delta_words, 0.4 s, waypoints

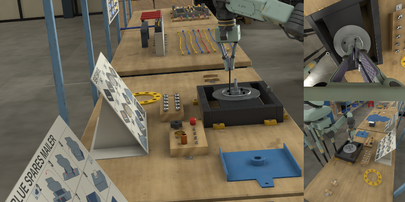R 253 429 1764, 3 100 1, -95 2 32, 4. Base. Camera 614, -3 29 96, 100 9 0

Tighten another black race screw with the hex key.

R down 3 ccw 6 close 4
